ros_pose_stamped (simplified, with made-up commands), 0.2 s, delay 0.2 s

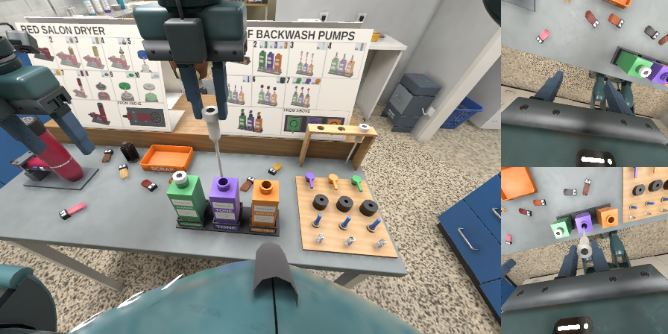R 363 90 319, 1 -2 -100, 1 -100 2, 26. L 331 351 257, 1 0 -100, 6 -100 0, 76. Base. Head 5 46. Camera 109 7 465, 69 6 -72, 9 -100 0
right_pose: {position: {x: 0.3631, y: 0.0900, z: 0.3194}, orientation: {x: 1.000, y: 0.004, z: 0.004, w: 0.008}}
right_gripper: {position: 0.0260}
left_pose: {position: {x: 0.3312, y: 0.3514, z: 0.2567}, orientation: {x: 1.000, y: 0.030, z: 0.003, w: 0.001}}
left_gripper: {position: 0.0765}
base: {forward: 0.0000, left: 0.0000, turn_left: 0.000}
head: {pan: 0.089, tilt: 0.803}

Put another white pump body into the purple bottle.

right_pose: {position: {x: 0.3636, y: 0.0899, z: 0.2788}, orientation: {x: 1.000, y: 0.004, z: 0.004, w: 0.007}}
right_gripper: {position: 0.0119}
left_pose: {position: {x: 0.3312, y: 0.3514, z: 0.2566}, orientation: {x: 1.000, y: 0.030, z: 0.003, w: 0.001}}
base: {forward: -0.0002, left: -0.0002, turn_left: 0.000}
